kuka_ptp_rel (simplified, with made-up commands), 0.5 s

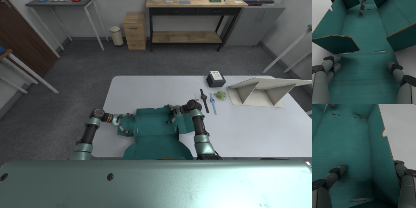R joints 6 -1 86 41 -84 -9, 474 -77 29, 12 66 -74, 98 5 20, 93, tips 0 -50 145, 12 59 147, -12 61 146. L joints -1 18 85 67 -86 -9, 408 180 21, 2 -75 -66, -100 2 -6, 105, tips 0 61 146, 12 -60 147, -12 -62 146. Torso joints 743. Base. Head 0 57. Camera 119 0 741, 54 0 -84, 0 -100 0

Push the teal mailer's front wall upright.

R: PTP_REL {A1 -2.90, A2 0.06, A3 3.05, A4 0.05, A5 -0.14, A6 0.05}
R: GRIP(39.6)
R: SET_thumb({thumb_x 0.0, thumb_y 25.2, thumb_z -4.7})
R: SET_index({index_x 0.0, index_y -29.6, index_z -0.2})
R: SET_middle({middle_x 0.0, middle_y -28.8, middle_z -0.5})
L: PTP_REL {A1 -0.04, A2 0.03, A3 0.07, A4 0.03, A5 0.01, A6 0.02}
L: GRIP(112.2)
L: SET_thumb({thumb_x 0.0, thumb_y 1.1, thumb_z -0.1})
L: SET_middle({middle_x 0.0, middle_y 1.7, middle_z 0.0})
